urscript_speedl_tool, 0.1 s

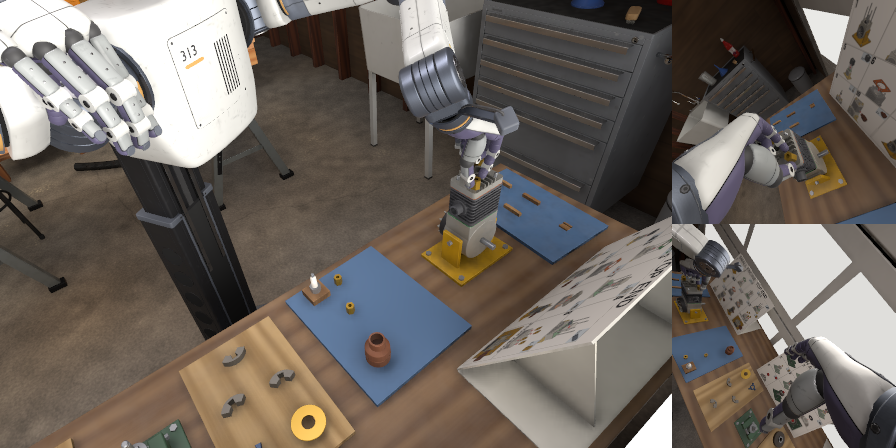R -240 173 363, 0 100 0, 91 0 -41, 96, tips 15 -12 123, 21 106 124, 4 106 125, -13 107 122, -28 104 102. L 189 447 592, 0 100 0, -77 0 -63, 8, tips 15 -30 125, 15 -64 125, 6 -44 74, -10 -40 66, -21 -40 59. Base. Camera 668, -7 67 74, 99 10 0

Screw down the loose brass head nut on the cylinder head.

speedl(in_tool([0.000, 0.000, 0.000, 0.00, 0.00, 0.00]), a=5) # right
rq_move(0) # right
set_thumb([0.000, 0.000, 0.000]) # right
set_index([0.000, 0.000, 0.000]) # right
set_middle([0.000, 0.000, 0.000]) # right
set_ring([0.000, 0.000, 0.000]) # right
set_little([0.000, 0.000, 0.000]) # right
speedl(in_tool([-0.006, -0.001, 0.004, 0.00, 0.00, 0.04]), a=5) # left
rq_move(252) # left
set_thumb([0.000, 0.000, 0.000]) # left
set_index([0.000, 0.000, 0.000]) # left
set_middle([0.000, 0.000, 0.000]) # left
set_ring([0.000, 0.000, 0.000]) # left
set_little([0.000, 0.000, 0.000]) # left
set_base([0.000, 0.000, 0.00])
